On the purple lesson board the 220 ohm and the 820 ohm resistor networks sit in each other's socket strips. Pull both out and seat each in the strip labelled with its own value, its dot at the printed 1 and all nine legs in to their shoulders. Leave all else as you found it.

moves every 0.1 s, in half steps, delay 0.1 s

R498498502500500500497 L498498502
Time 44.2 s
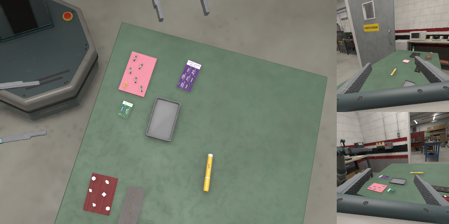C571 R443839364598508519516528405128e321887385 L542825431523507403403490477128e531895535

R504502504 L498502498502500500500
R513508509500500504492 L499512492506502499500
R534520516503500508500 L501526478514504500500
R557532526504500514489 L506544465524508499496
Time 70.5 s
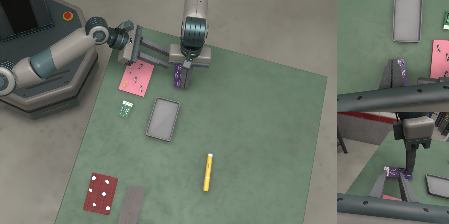C571 R534888426587548487485500401040e401879404 L548896407497597474401500510001e550862503

R452474506 L511496493500542500500
L511498493500538500500
R488494501 L507500495500530500500
L504506498500518498500
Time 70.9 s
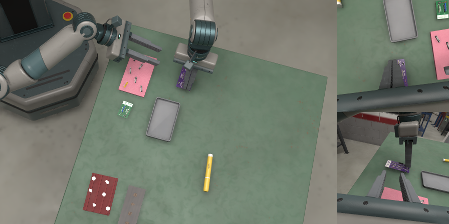C571 R526884427587548487485500401040e396880400 L551896405491597476406499533001e550861501

L500508500
L498506500
hold
hold
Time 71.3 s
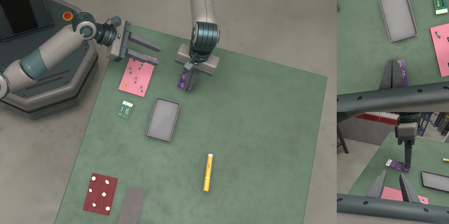C571 R526884427586548487485500401040e396880400 L551897405490597476408500538001e550861500

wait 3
L496500500
hold
hold
L496500500500500500512
hold
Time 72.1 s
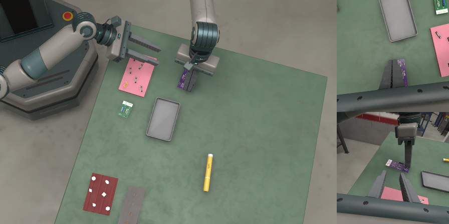C571 R526884427586548487485500401040e396880400 L551898405490597476407500538001e550861500

hold
hold
L496492502
L496480502
L499462506500500500516
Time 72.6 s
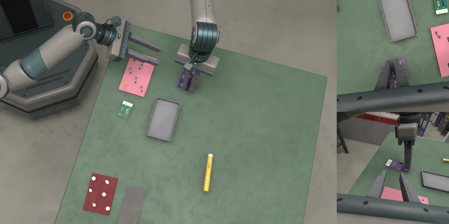C571 R526884427586548487485500401040e396880400 L551898405490597477408500538013e550861500

L502444516
L505430530498500500540
L510422549498500500537e519452538
L512428553500500500525e519448542
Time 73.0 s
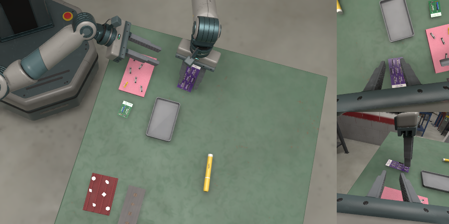C571 R526884427587548487485500401040e396880400 L551890407490597476408500538055e551858501

L510442547
L503464530
L502480514
hold
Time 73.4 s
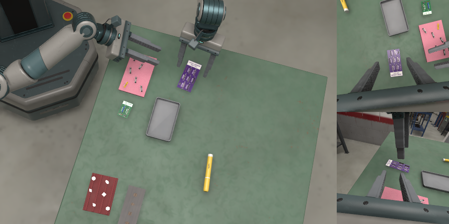C571 R526884427587548487485500401040e396880400 L553880415490597476407500538080e554850508

L498496502
hold
hold
hold
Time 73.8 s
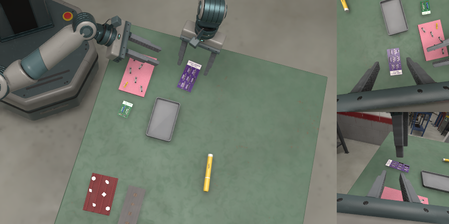C571 R526884427586548487485500401040e396880400 L554879415490597476408500538080e554850508

hold
hold
hold
hold
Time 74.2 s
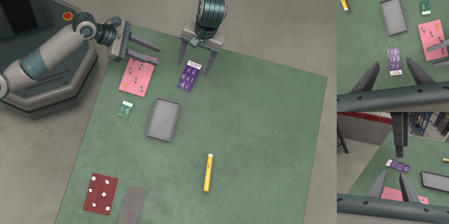C571 R526884427586548487485500401040e396880400 L554879415490597476407500538080e554850508

hold
hold
hold
hold
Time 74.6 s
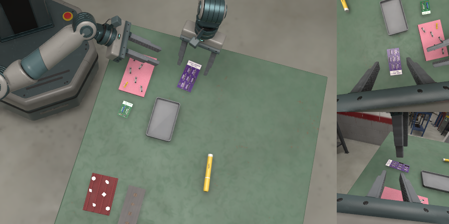C571 R526884427586548487485500401040e396880400 L554879415490597476407500538080e554850508

done
